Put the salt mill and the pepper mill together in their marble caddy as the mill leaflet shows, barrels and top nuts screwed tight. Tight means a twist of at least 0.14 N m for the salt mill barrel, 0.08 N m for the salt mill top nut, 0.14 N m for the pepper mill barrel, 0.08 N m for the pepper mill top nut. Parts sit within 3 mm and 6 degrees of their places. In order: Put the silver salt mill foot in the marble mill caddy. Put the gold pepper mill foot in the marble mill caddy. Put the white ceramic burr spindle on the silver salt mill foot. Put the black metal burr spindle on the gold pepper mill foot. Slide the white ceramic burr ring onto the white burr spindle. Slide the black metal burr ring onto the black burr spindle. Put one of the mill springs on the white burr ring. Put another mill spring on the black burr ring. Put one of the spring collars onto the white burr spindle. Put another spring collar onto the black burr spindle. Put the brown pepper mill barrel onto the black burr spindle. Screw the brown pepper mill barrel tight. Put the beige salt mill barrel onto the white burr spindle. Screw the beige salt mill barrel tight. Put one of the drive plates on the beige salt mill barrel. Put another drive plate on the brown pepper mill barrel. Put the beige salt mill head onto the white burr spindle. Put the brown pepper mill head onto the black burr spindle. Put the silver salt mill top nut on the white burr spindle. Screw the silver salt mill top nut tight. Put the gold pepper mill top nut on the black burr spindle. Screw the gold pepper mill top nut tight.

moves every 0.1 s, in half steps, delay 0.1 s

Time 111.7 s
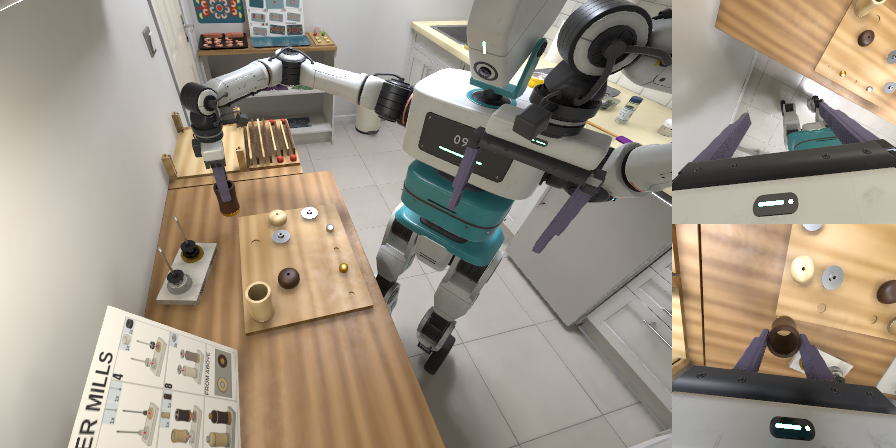C546 R426646411500600500537500407055e466580475 L571589336500600500420500561128e643536324

R501500497500498500500 B504500563
B503500560
L501500502 B502500550
B502501536
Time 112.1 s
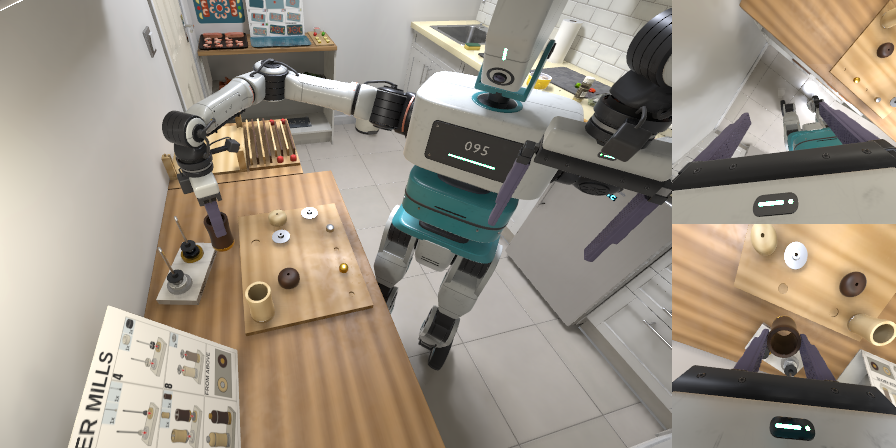C546 R431646382500600500552500415055e460580455 L585589332500600500412500547128e657536331

R498500501 B501500518
R496500502 L498500501
R497500504
hold
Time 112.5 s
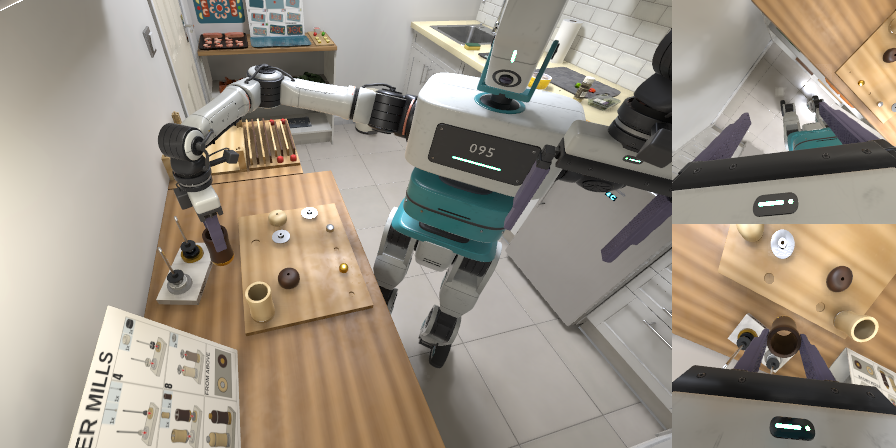C546 R432646375500600500556500417055e458580445 L589589332500600500410500543128e663536335

hold
R495484496
R487466493500502500500
R475442488500506500500
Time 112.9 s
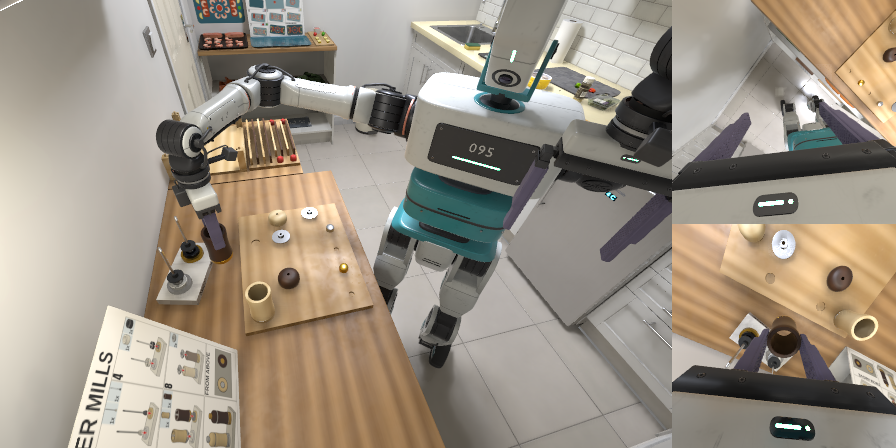C546 R431642374500600500556500417055e458579444 L589589332500600500410500543128e663536335

R466424487500508500500
R451416495500508500500
R439418508501510502500
R427428524501514502500
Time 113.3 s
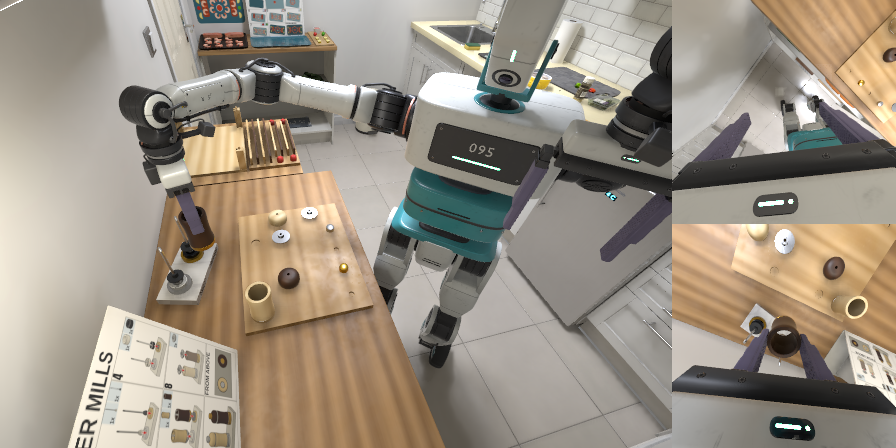C546 R423627373501600500551499414055e458575438 L589589331500600500410500543128e663536335

R421442534501516502500
R425456538501516502500
R431468536501514502500
R449494528502510504500
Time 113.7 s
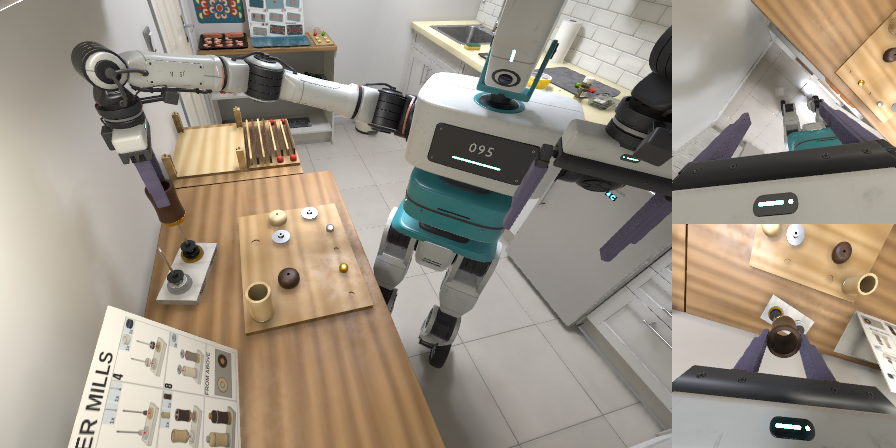C546 R407615380501600499541499409055e460570429 L589589332500600500410500543128e663536335

R472520515502506504500
R488524507
R496512502
hold
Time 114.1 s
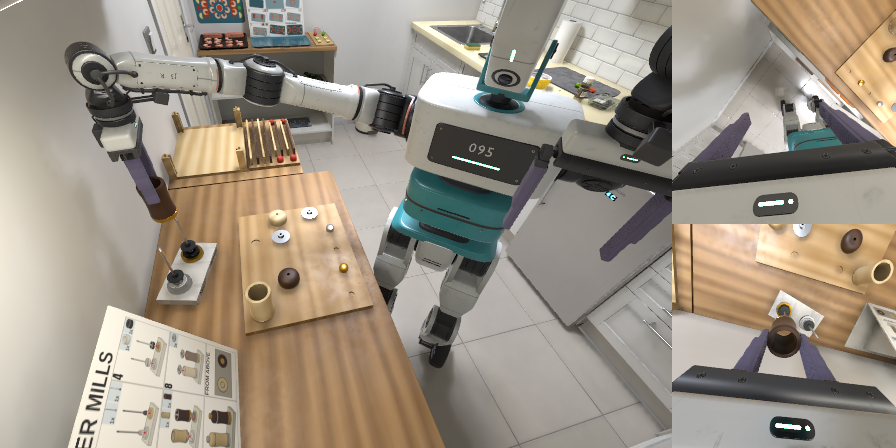C546 R401618383500600500537500407055e461570424 L589589332500600500410500543128e663536335

hold
hold
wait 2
R509500504
R519502510
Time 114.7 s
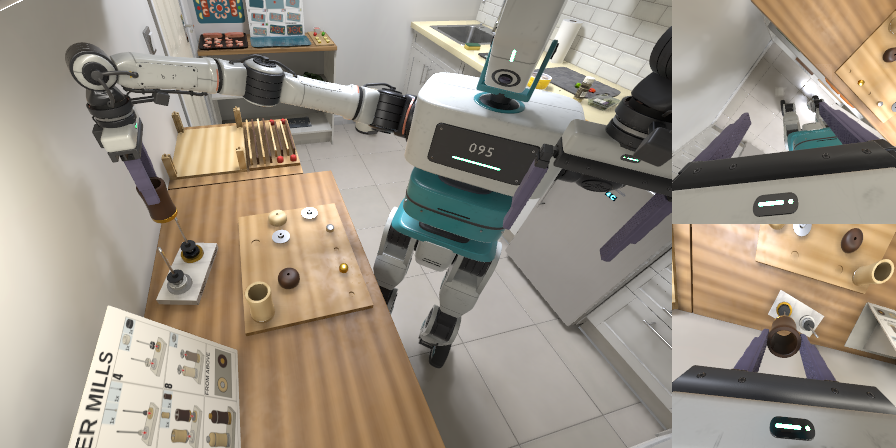C546 R401618383500600500537500407055e461570425 L589589331500600500410500543128e663536335

R520506512
R516518509
R509556504e492518532
R503594501
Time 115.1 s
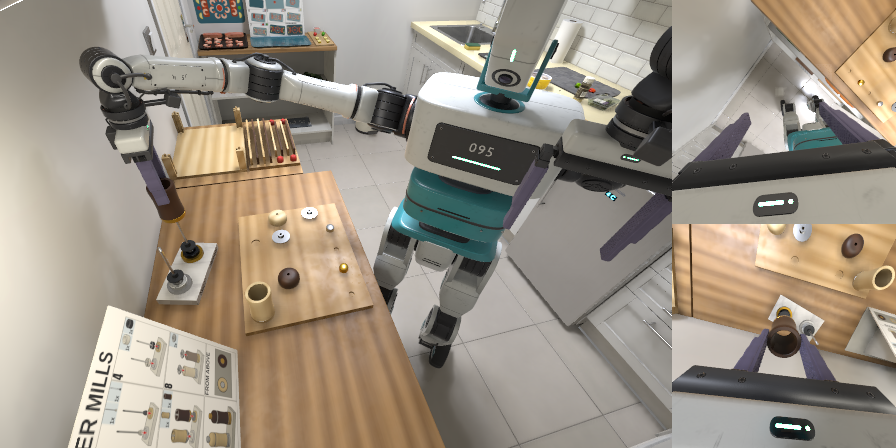C546 R405624385500600500538500407055e459573435 L589589332500600500410500543128e663536335

R498610501
R500606500
R500580500
R500552500
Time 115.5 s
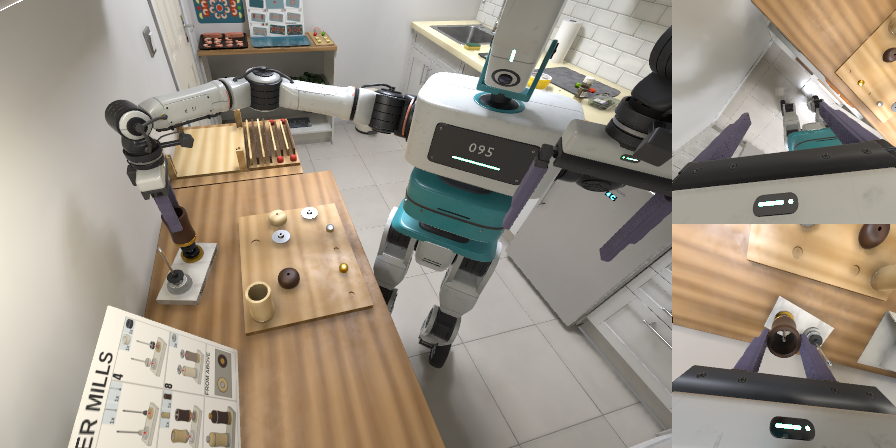C546 R405644386500600501537501407055e458579439 L589589332500600500410500543128e663536335

R500538500
R500534500
R500526500
R500516500
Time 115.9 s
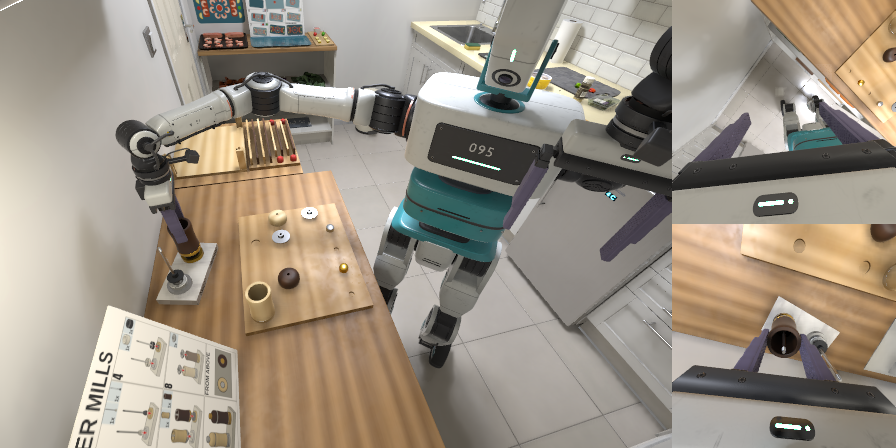C546 R405653385500600500537500407055e457583440 L589589332500600500410500543128e663536335

R500512500
R500510500
R500506500
hold
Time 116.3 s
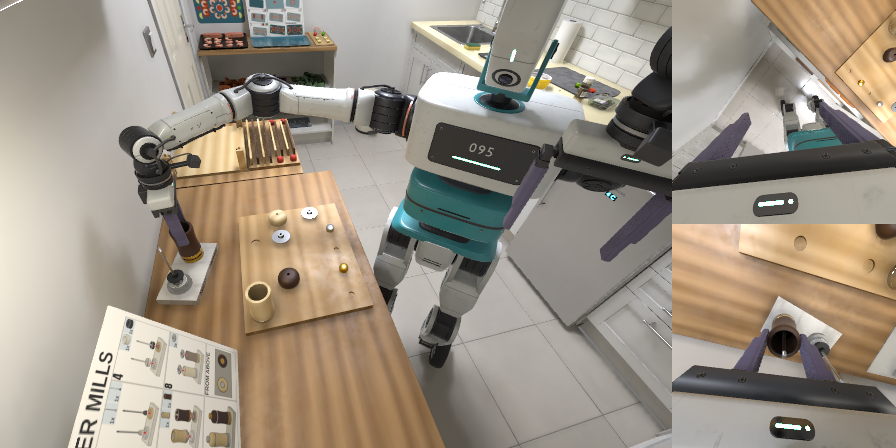C546 R405655386500600500537500407055e457584440 L589589332500600500410500543128e663536335

hold
R500506500500548500500
R500508500500596500500
R499508498500614500500e501496497
R499508498500614500500e501494497
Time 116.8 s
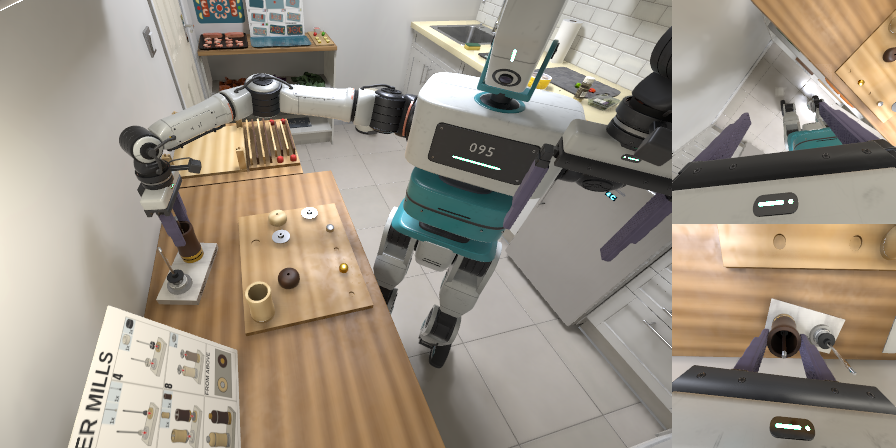C546 R405655386500600500493500400055e457583439 L589589332500600500410500543128e663536335

R499508498500614500500
R499508498500616500500
R499508498500616500500
R497508499500616500500
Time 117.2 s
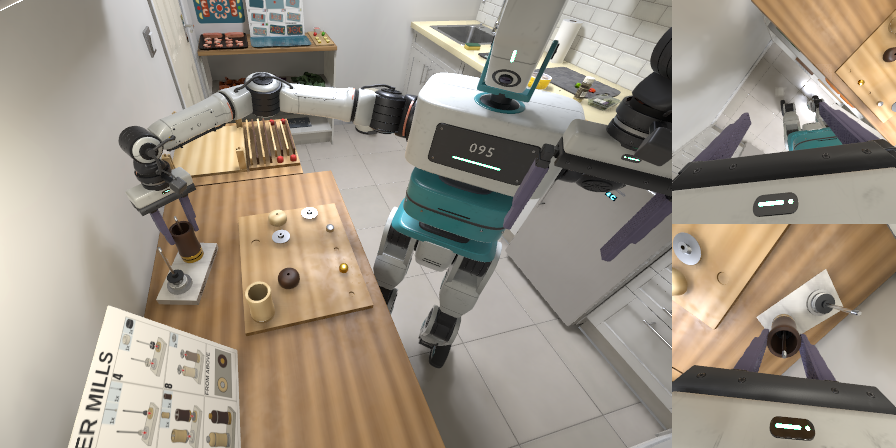C546 R405655385500600500426500432055e457583439 L589589332500600500410500543128e663536335

R497508499500616500500
R497508499500616500500e503494501
R497508499500616500500
R497508499500616500500
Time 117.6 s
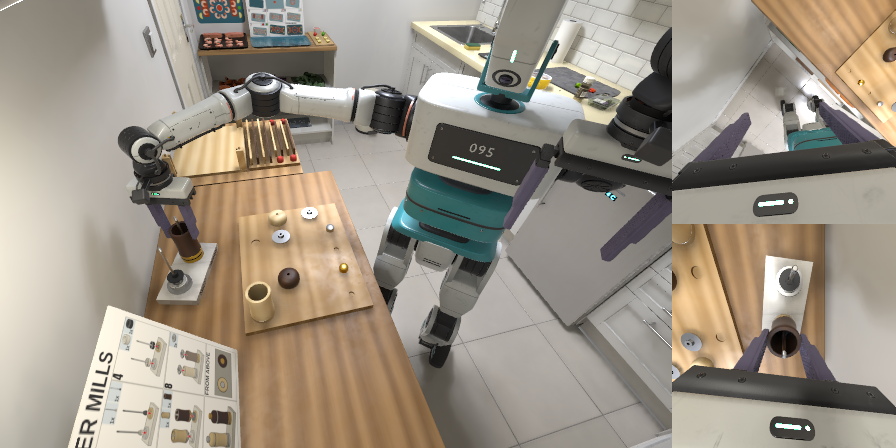C546 R405655385500600500403500523055e457582438 L590589332500600500410500543128e663536335

R497508499501614502500
R497508499501606502500
R500504500498568501500
R500500500498526501522
